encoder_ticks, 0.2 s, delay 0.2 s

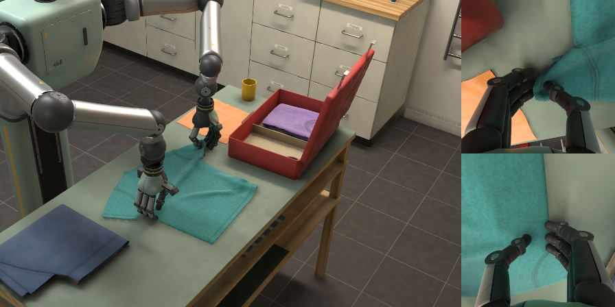R joints 88 17 -112 88 -68 -2 -109, 518 -71 19, -1 -1 -100, 1 -100 1, 22, tips 0 -20 145, 23 19 147, 0 19 146, -23 19 147. L joints 95 57 -123 115 -62 -9 -149, 425 309 19, -1 0 -100, -41 -91 1, 14, tips 0 18 145, 23 -14 147, 0 -14 147, -23 -14 147. Torso joints 748. Base. Camera 1434 -1076 1190, -44 69 -58, 82 57 5
3047,2236,779,3052,1270,2031,811,22,0,-20,145,23,19,147,0,19,146,-23,19,147,3126,2699,650,3354,1339,1945,347,14,0,18,145,23,-14,147,0,-14,147,-23,-14,147,748,0,0,2048

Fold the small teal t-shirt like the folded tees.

3044,2235,777,3050,1271,2031,810,23,0,-21,146,23,21,147,0,19,147,-23,20,147,3127,2704,649,3344,1339,1949,335,38,0,32,144,23,-26,147,0,-26,147,-23,-26,147,747,0,0,2048
